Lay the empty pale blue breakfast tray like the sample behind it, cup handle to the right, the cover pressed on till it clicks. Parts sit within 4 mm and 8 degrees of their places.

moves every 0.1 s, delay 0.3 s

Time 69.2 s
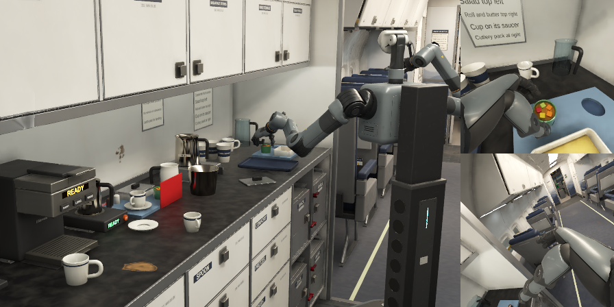C512 R700550981421539547552503585096t517487622i529606623m506607625r482607621e786594940 L548647998520584551592502461063t517493624i527414625m506414625r487460566e580626876

L491497449495509502500t501500500i500501500m500501500e485494453
L491499449495508502500t500496499i500502499m500502499r500500499e489493452
L490500449495508502500t500498500i500503500m500503500r500500501
L491500449496508502500t500496500r500500501
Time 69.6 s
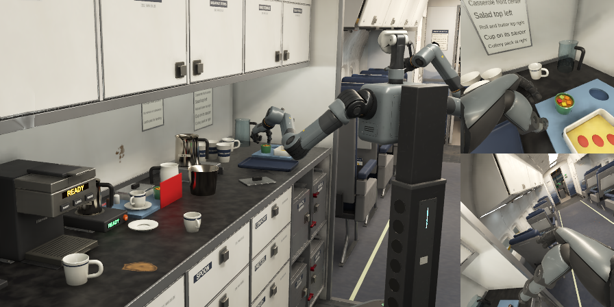C512 R700549980421539547552503586096t517487622i529606623m506607625r482607621e786594940 L545643977523587543587502450039t517482624i526426625m506426625r487460567e573625857

L491500448496509502500t500497500m500503500
L490500448496509502500t500496499m500502499r500500499
L490500449496508503500t500499500m500501500r500500499
L491500449496508503500t500499500i500502500m500502500
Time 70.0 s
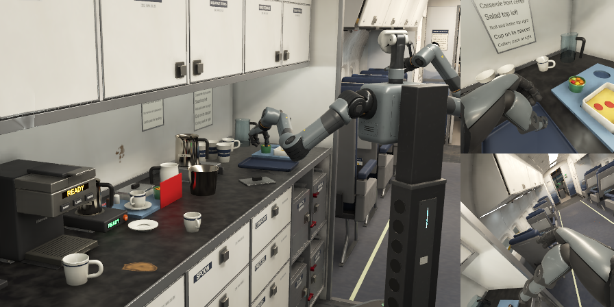C512 R700549980421539547552503586096t517487622i529606623m506607625r482607621e786594940 L541643955524590535580502440033t517479623i526429625m506429625r487460567e571621837

L491500449495508503500t500495499i500504499m500503499r500500498
L491499449496508503500t500500501i500500499m500499500r500500501
L491500449496508503500t500501501i500498500r500500501
L491500449496508503500m500498501
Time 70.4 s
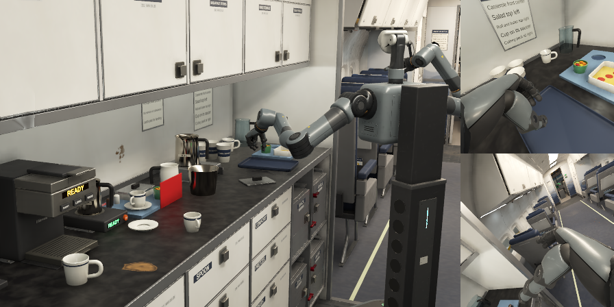C512 R700549980421539547552503586096t517487622i529606623m506607625r482607621e786594940 L537643932524593527572502431029t517476623i526431625m506431624r487460566e574613818

L491500449496508503500t500501500
L491500449496508503500
L490501449496508503500
L490501449497508503500
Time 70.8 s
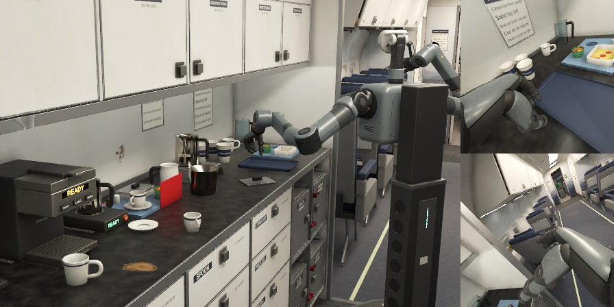C512 R700549980421539547552503586096t517487622i529606623m506607625r482607621e786594940 L534643910522595520564501423031t517477624i526429625m506429625r487460567e581606802

L490500449497508503500
L491500448496508504500
L491501448497508504500
L491502449497508503500
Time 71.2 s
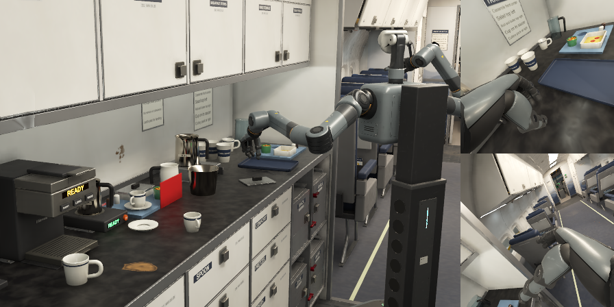C512 R700549980421539547552503586096t517487622i529606623m506607625r482607621e786594940 L530643888519597514554501416032t517477624i526429625m506429625r487460567e590604793

L491502452497508503500
L493504462497506503500
L495505473498504502500
L497503486499503501500
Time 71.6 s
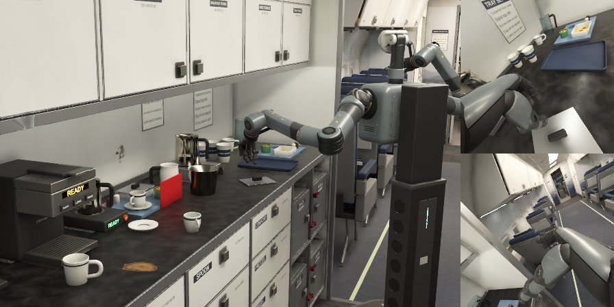C512 R700549980421539547552503586096t517487622i529606623m506607625r482607621e786594940 L526643866515599508544501410032t517477624i526429625m506429625r487460567e599604787

hold
L500500500
hold
L500500500
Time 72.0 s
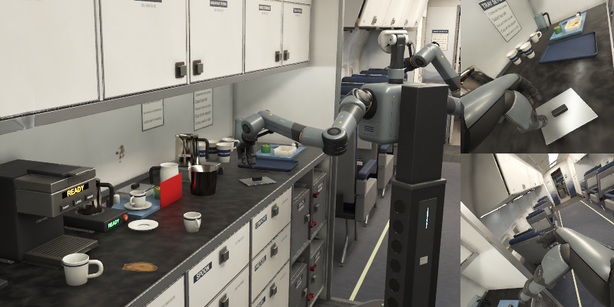C512 R700549980421539547552503585096t517487622i529606623m506607625r482607621e786594940 L525644858513599506540500408032t517477624i526429625m506429625r487460567e601604786

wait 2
L508509504
L516519507
L519525508500499501500e513503495
L517525507e512503496
L511522505
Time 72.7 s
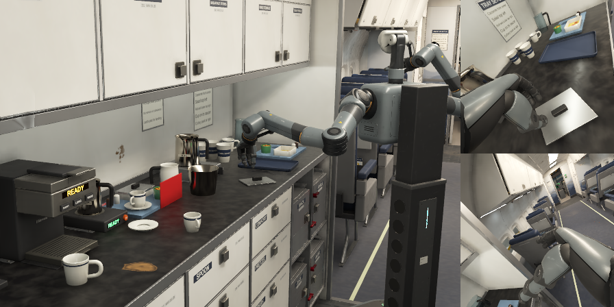C512 R700549980421539547552503585096t517487622i529606623m506607625r482607621e786594940 L527647859513599506540500408032t517477624i526429625m506429625r487460567e603605786

L505518502t500497500i500503500m500503500
L501511501t500495500i500505500m500505500
L500505500t500495500m500505500
Lt500495500i500505500m500505500
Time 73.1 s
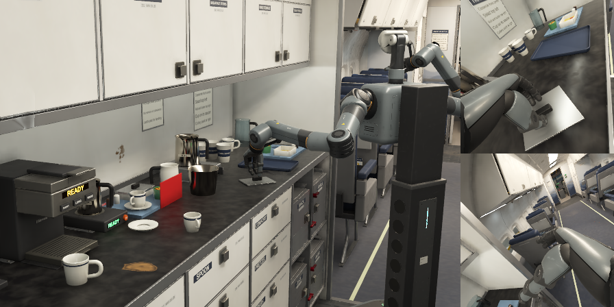C512 R700549980421539547552503585096t517487622i529606623m506607625r482607621e786594940 L533657862512599506540500409031t517477624i526429625m506429625r487460567e607607785

Lt500496500i500505500m500505500
Lt500496500i500505500m500506500
Lt500496500i500505500m500506500
Lt500496500i500505500m500506500
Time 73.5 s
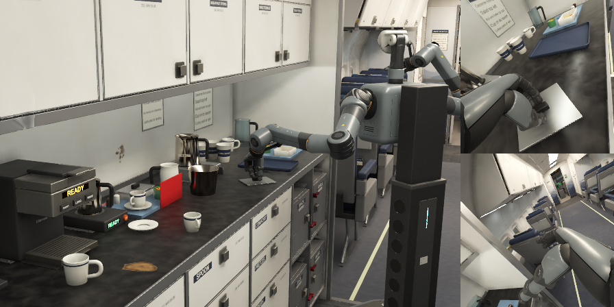C512 R700549980421539547552503585096t517487622i529606623m506607625r482607621e786594940 L533659862512599506540500409019t517471624i525435625m506436625r487460567e607607785

Lt499500500i500505500m500501500
Lt500498500i500501500m500502499
Lt502483494i499507497m500508496r500500498
L500499500t504468486i499514494m500515492r500500497
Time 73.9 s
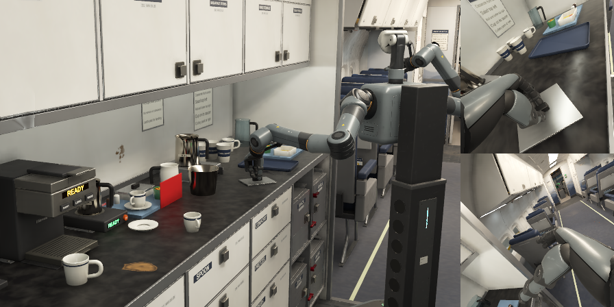C512 R700549980421539547552503585096t517487622i529606623m506607625r482607621e786594940 L533659862512599506540500409011t517469624i525441625m506441626r487460567e607607785

L501492502t506459478i498520490m500520488
L502483506500499500500t505461480r500500497
L506474517500496500500i498521491m500521489r500500497
L510468528500493500500r500500497
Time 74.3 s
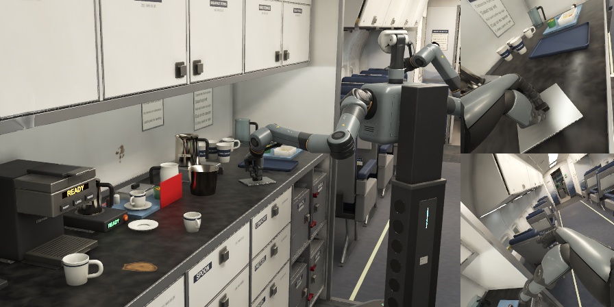C512 R700549980421539547552503585096t517487622i529606623m506607625r482607621e786594940 L533658862512599506541500409008t517466623i525441625m506442625r487460565e607607785

L512468537500492500500t506462480r500500497
L513473542500492500500
L515483546500492500500i498521490r500499497
L516492550500492500500
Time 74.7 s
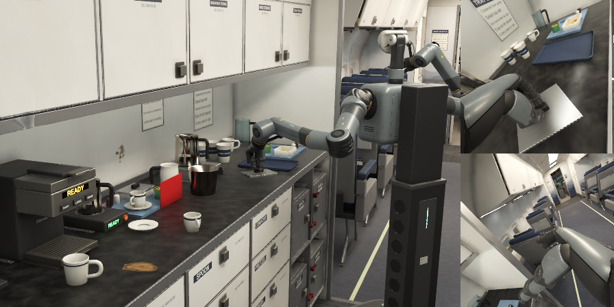C512 R700549980421539547552503585096t517487622i529606623m506607625r482607621e786594940 L536647870512599506547500412007t516466623i525442625m506442625r487460561e604605785

L516497551500492500500
L516499551501492500500r500499499
L517499551501491500500
L517499550501491500500
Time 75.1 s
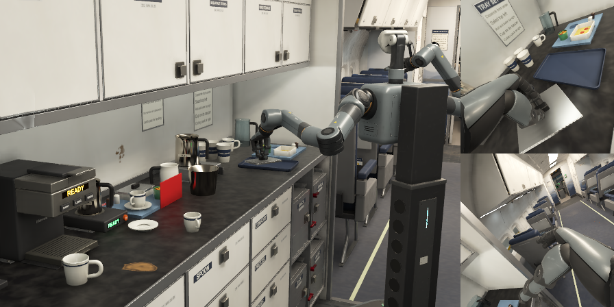C512 R700549980421539547552503585096t517487622i529606623m506607625r482607621e786594940 L542641891511599507557499418007t517466623i525442625m506442625r487459558e592605791

L516499550501492500500
L516500550500492500500
L515500550500492500500
L516500551501492500500
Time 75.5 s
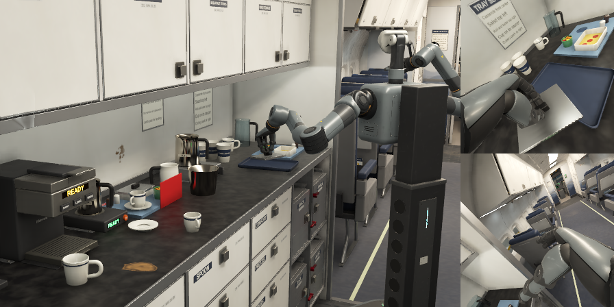C512 R700549980421539547552503585096t517487622i529606623m506607625r482607621e786594940 L549641913510599508567499425007t517466623i525442625m506442625r487458557e578606805

L517500551501492499500
L516499551501492500500
L516499551501492500500
L517499551501492500500
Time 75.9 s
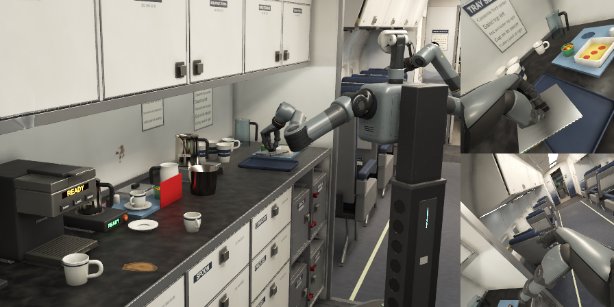C512 R700549980421539547552503585096t517487622i529606623m506607625r482607621e786594940 L555641934509599509575499434007t517466623i525442625m506442625r487458557e568610827

L517499551500492500500
L517499551500492500500
L517499551500492500500
L517500550501492500500
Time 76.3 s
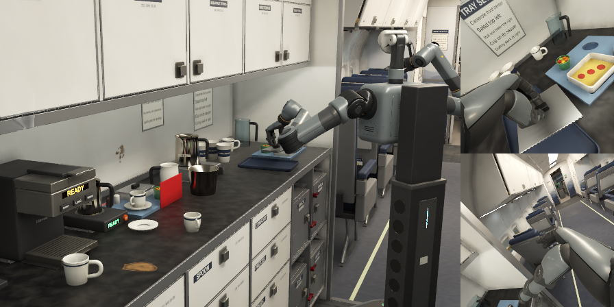C512 R700549980421539547552503585096t517487622i529606623m506607625r482607621e786594940 L562641956508599510582499443007t517466623i525442625m506442625r487458557e567616853

L516503549501492500500
L515507546501493500500
L512510537500494500500
L508511525500495500500
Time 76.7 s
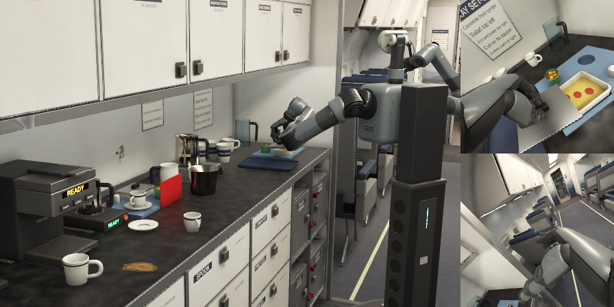C512 R700549980421539547552503585096t517487622i529606623m506607625r482607621e786594940 L569641978506599510589499453007t517466623i525442625m506442625r487458557e573617878

L503507512
hold
hold
L499499499501500500500
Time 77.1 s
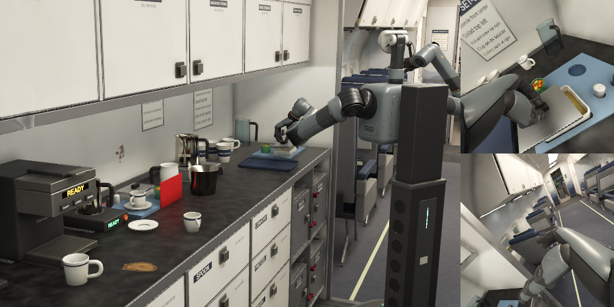C512 R700550981421539547552503585096t517487622i529606623m506607625r482607621e786594940 L573645993505599510592499461007t517466623i525442625m506442625r487458557e579616890

hold
L500500500
hold
hold
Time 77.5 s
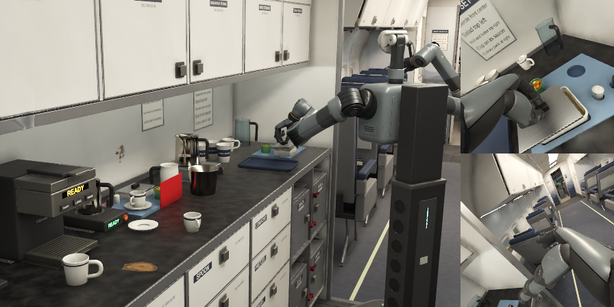C512 R700549980421539547552503585096t517487622i529606623m506607625r482607621e786594940 L573645993505599511592500461007t517466623i525442625m506442625r487458557e579616889

hold
L500500501
L501501503
L503502504501501501500
L503502504
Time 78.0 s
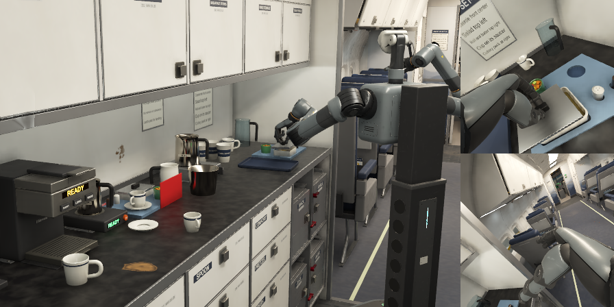C512 R700549980421539547552503585096t517487622i529606623m506607625r482607621e786594940 L573645993505599511592500461007t517466623i525442625m506442625r487458557e579616889

L503502504501501501500
L502501504
L502501504500501501500
L503502504500501502500
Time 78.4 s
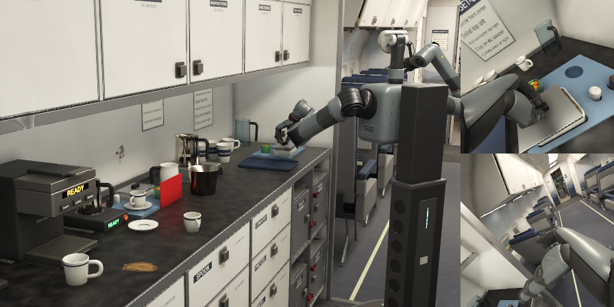C512 R700549980421539547552503585096t517487622i529606623m506607625r482607621e786594940 L574646995504599512592501460007t517466623i525442625m506442625r487458557e580616890

L503502504
L502502504501500501500
L501503503
L501504502
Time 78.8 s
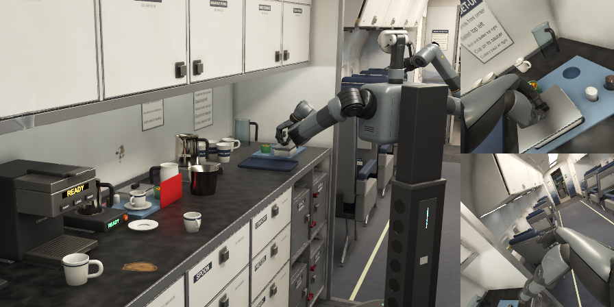C512 R700549980421539547552503585096t517487622i529606623m506607625r482607621e786594940 L575647997502599512591503459007t517466623i525442625m506442625r487458557e581616892

L501504501t507462480m500521488r500499499
L501504500
L500504499
L500504499
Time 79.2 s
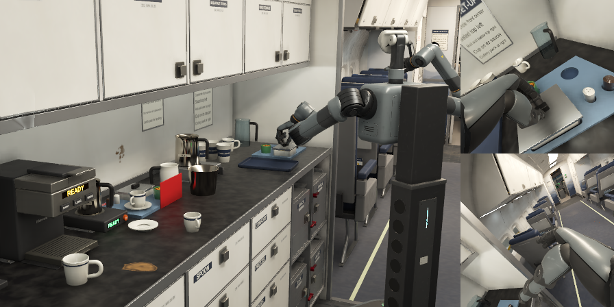C512 R700549980421539547552503585096t517487622i529606623m506607625r482607621e786594940 L575649998502599513591504459007t517466623i525442625m506442625r487458557e582616892

L500500500
L500499500500500500500
hold
hold
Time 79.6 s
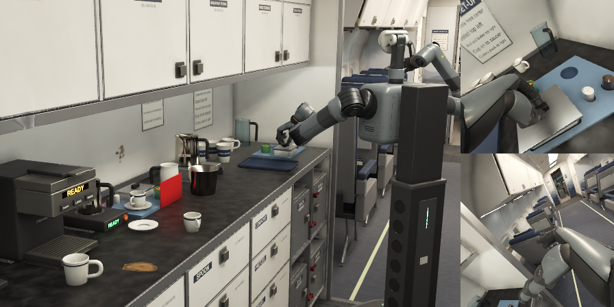C512 R700549980421539547552503585096t517487622i529606623m506607625r482607621e786594940 L576649998502599513591504459007t517466623i525442625m506442625r486457556e582616892

hold
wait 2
L499502500
L500504499
L500506499
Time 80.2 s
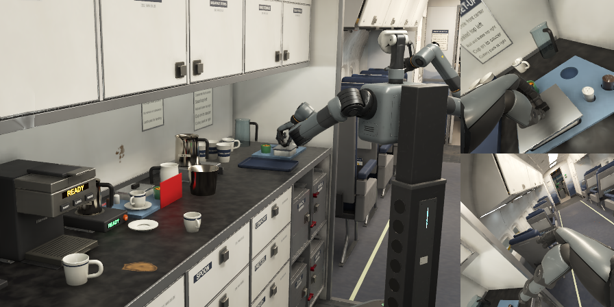C512 R700549980421539547552503585096t517487622i529606623m506607625r482607621e786594940 L576649998502599513591504459007t517466623i525442625m506442625r486457556e582616892

L500508500
L499510500
L500508500
L500510499
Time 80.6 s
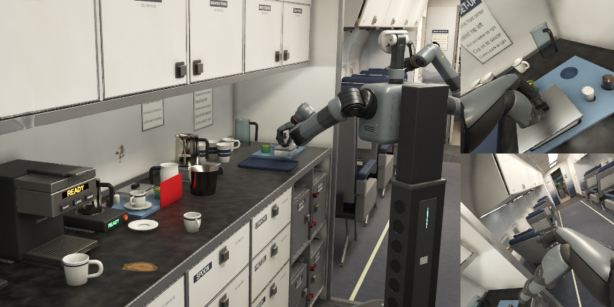C512 R700549980421539547552503585096t517487622i529606623m506607625r482607621e786594940 L576650998501599513591504459007t517466623i525442625m506443625r486457556e582617892

L499512500499500500500
L499514500
L499516500
L499516500t505461480i498520491m500520489
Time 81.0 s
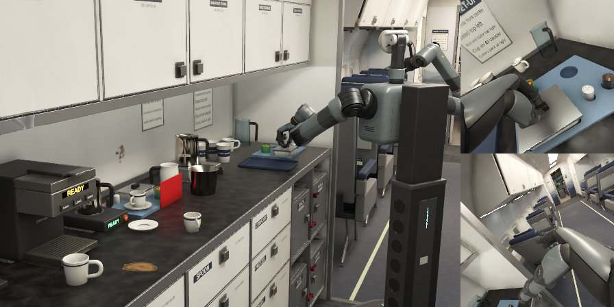C512 R701549980421539547552503585096t517487622i529606623m506607625r482607621e786594940 L576651998501599514591505459007t517466623i525442624m506443625r486457556e582617892

hold
L498502503500500500500
hold
L498503502
